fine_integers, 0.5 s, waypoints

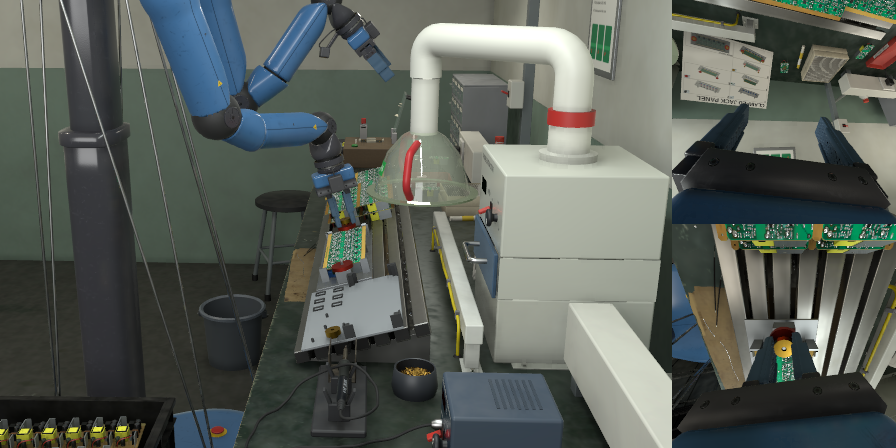R 409 138 97, 26 0 -97, 95 18 25, 24. L 502 323 428, 64 16 -75, -6 98 16, 94. Base. Camera 452 -1659 608, -3 96 -28, 100 4 0
40866,13814,9675,18781,22456,2436,2400,50176,32320,42818,1,24332,2252,9400,0,0,0

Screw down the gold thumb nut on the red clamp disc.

40882,13811,9703,23657,17872,3124,3,50170,32311,42822,2,24332,2253,9400,-38,-31,3
